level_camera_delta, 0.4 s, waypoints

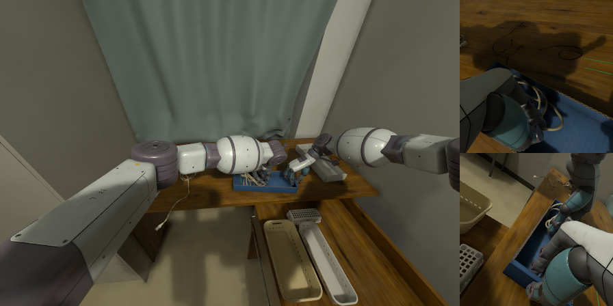R 350 613 595, 0 100 0, -100 0 -4, 4, tips 22 42 153, 31 67 155, 6 66 154. L 194 608 598, 37 93 -3, 74 -32 -59, 0, tips 18 -48 153, 30 -61 154, 5 -62 154. Base. Head 0 36. Camera 751, 0 58 81, 100 0 0

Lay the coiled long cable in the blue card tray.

R500501500500500500496t499517495i499487495m500499499 L482516501500500500500t504484495i499510497m501505498 B500500500 E500499
